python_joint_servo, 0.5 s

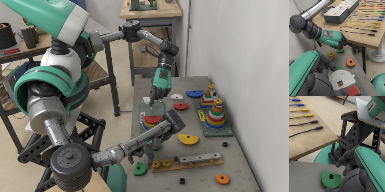R joints 79 63 -74 102 110 -115 -108, 370 -297 863, -9 -18 -98, -92 40 1, 32, tips 15 14 124, 15 79 125, 6 43 75, -10 40 66, -21 39 59. L joints 108 26 -91 91 130 -66 -25, 419 -68 984, -34 0 -94, 1 100 -1, 22, tips 16 -21 124, 15 -71 125, 7 -45 63, -10 -42 56, -22 -42 51. Torso joints 197. Base. Camera 423 -851 1531, -3 83 -56, 100 1 -5
right.servo_j([1.377, 1.098, -1.286, 1.786, 1.921, -2.005, -1.887])
right.gripper.move(0.032)
right.move_thumb(0.015, 0.014, 0.124)
right.move_index(0.015, 0.079, 0.125)
right.move_middle(0.006, 0.043, 0.075)
right.move_ring(-0.010, 0.040, 0.066)
right.move_little(-0.021, 0.039, 0.059)
left.servo_j([1.883, 0.452, -1.587, 1.589, 2.269, -1.153, -0.443])
left.gripper.move(0.022)
left.move_thumb(0.016, -0.021, 0.124)
left.move_index(0.015, -0.071, 0.125)
left.move_middle(0.007, -0.045, 0.063)
left.move_ring(-0.010, -0.042, 0.056)
left.move_little(-0.022, -0.042, 0.051)
torso.move(0.197)
base.move(0.000, 0.000, 0.000)

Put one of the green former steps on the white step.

right.servo_j([1.334, 1.084, -1.302, 1.770, 1.877, -1.962, -1.912])
right.gripper.move(0.027)
right.move_thumb(0.015, 0.019, 0.124)
right.move_index(0.015, 0.076, 0.125)
right.move_middle(0.006, 0.043, 0.074)
left.servo_j([1.890, 0.405, -1.627, 1.564, 2.210, -1.166, -0.412])
left.gripper.move(0.007)
left.move_thumb(0.017, -0.034, 0.121)
left.move_index(0.017, -0.059, 0.123)
left.move_middle(0.007, -0.044, 0.063)
left.move_ring(-0.011, -0.042, 0.056)
left.move_little(-0.021, -0.041, 0.052)
